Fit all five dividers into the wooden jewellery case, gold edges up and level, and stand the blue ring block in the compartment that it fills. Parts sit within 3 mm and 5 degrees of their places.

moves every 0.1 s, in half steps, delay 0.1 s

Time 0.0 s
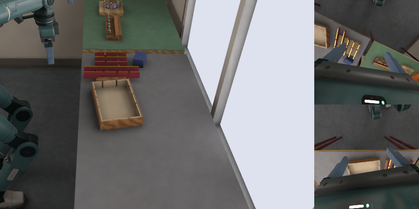C539 R417668521501600500464500593110e388607452 L417649612500600500465500594110e360606660

hold
B501499499
B503495498
B506490495
B510485493
B513481490
B516477488
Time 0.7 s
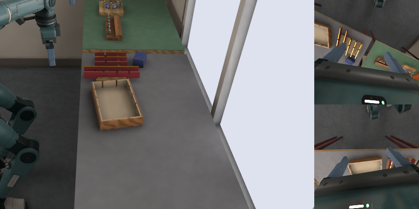C539 R420668518501600500466500594110e390607449 L421649608500600500466500594110e365606657

B518473486
B520469485
B521466483
B523464481
B525462480
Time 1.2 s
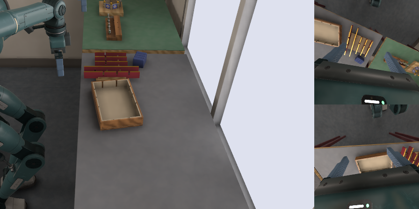C539 R432668502501600500470500596110e398607435 L437649592500600500471500596110e384606644

B525461480
B525461480
B525461480
B525461481
B524463481
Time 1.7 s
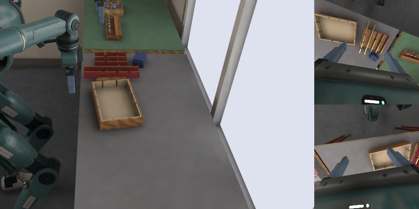C539 R447668479501600500478500597110e408607415 L459649569500600500478500597110e409606625

B523465482
B522467483
B520470485
B517474487
B514478489
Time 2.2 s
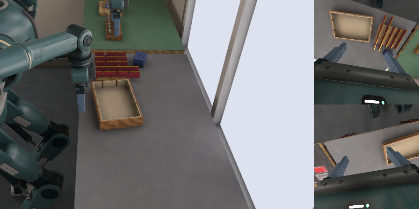C539 R459669458501600500484500599110e416607397 L476649547500600500484500599110e431606606

B511483491
B509487493
B506492496
hold
hold
